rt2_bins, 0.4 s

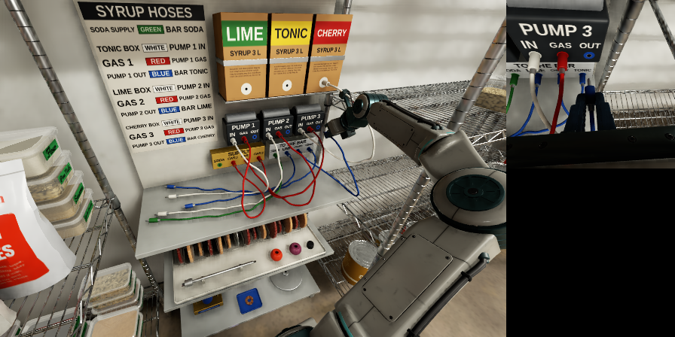R 565 -441 192, 71 -15 -69, -6 -99 15, 13. Base. Head -23 34. Camera 5 115 530, 76 -33 -56, -39 -92 0

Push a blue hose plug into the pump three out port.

0 157 125 131 128 128 128 255 128 128 128 128 128
